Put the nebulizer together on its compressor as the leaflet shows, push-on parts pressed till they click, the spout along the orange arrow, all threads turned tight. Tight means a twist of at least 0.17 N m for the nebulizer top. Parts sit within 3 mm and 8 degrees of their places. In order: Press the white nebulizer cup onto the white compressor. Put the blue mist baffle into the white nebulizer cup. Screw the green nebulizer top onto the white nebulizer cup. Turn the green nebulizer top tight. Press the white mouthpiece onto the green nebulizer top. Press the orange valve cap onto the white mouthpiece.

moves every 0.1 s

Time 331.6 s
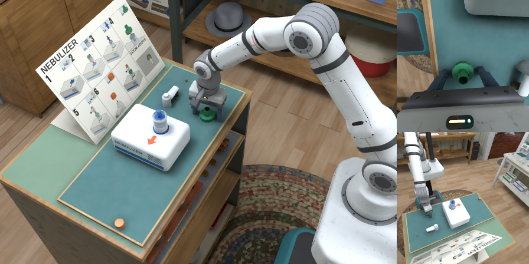C553 R508776478500600500407500537076e562655435

R500501500500500500460
R500501500500500500460
R500501500500500500460
R500501500500500500460
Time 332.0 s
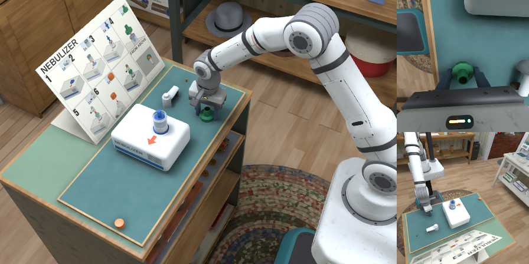C553 R508776478500600500407500537049e562656436

R501501500500500500460
R501501500500500500490
R500501500500500500490
R500501500500500500490
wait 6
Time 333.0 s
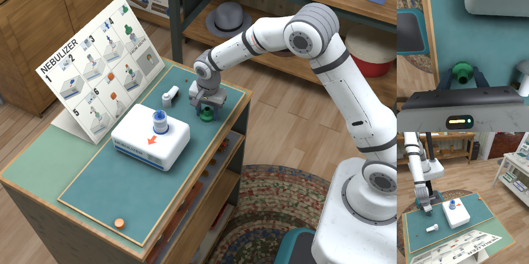C553 R508776478500600500407500537049e562655436

R500494500500499500500
R499485499500496500500
R496472497500489500500
R493463493500481500500
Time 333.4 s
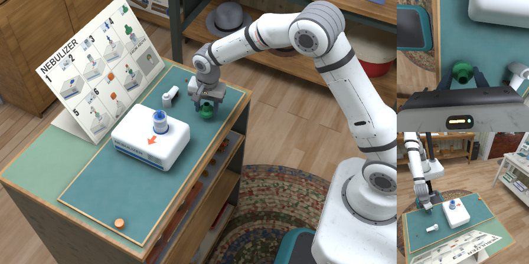C553 R507767477500600500404500527049e564653434

R487456488500476500500
R481453483500474500500
R475454480500472500500
R473457477500472500500
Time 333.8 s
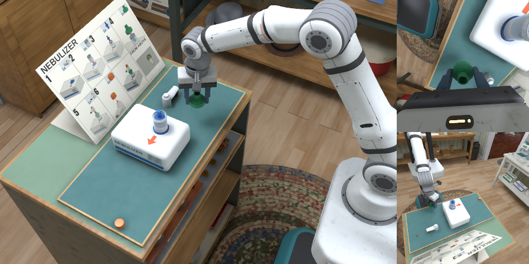C553 R498748470500600500401500488049e568647426

R470461475500472499500
R468464473500472499500
R465468471500472500500
R464472470500473500500
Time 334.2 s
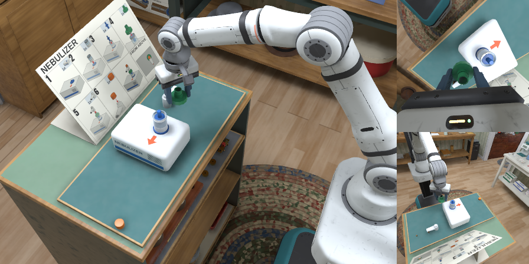C553 R484732458500600500414500450049e565647420

R465482470500475500500
R468494473500478500500
R478510481500482500500
R488521490500487501500
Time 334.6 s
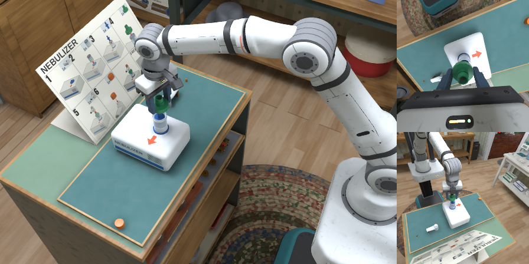C553 R473732449501600501432501426049e557651416

R496524497500493501500
R499518499
R500510500
hold
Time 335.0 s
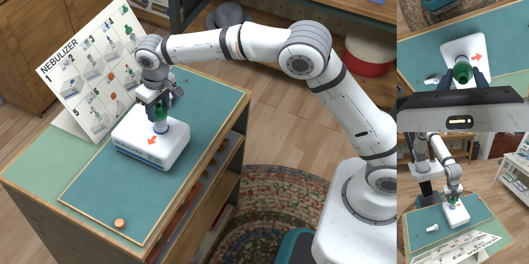C553 R472738448500600501435500424049e555653416

hold
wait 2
R500502501
R500503502
R500504502499500500500
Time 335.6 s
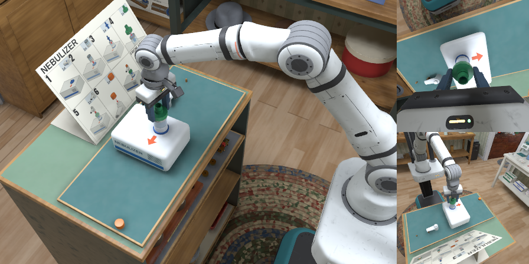C553 R472738449500600500435500424049e555653417

R500503501
R500504500
R500505500
R500505500
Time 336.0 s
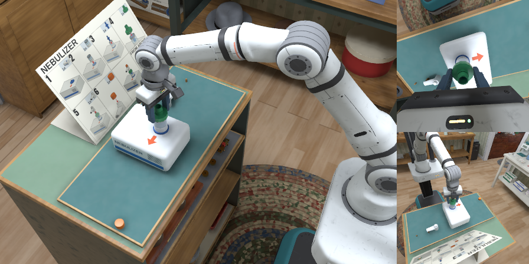C553 R472740449500600500435499424049e555653417

R500505500
R500504500
R500504500
hold
hold
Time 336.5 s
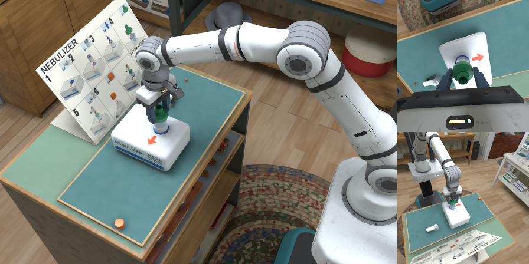C553 R472740449500600499435499424049e555654417

R500504500500515500500
R500504500500530500500
R500504500500542500500
R500504500499548500500
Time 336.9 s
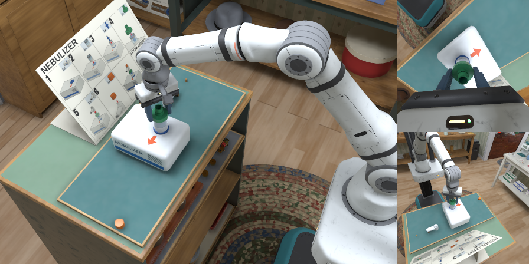C553 R472740449499600500408499460049e555653417

R500504500499551500500
R500504500499552500500
R500504500499552500500
R500504500498552501500
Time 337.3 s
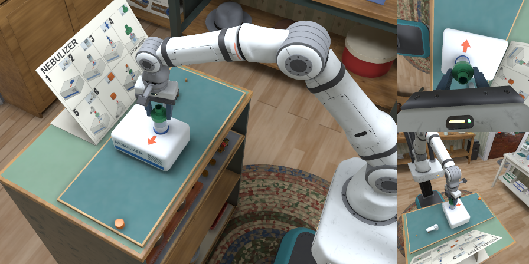C553 R472740449500600501405500532049e555653417

R500504500498552501500
R499504500499551501500
R500504500499546500500
R500504500499538501500
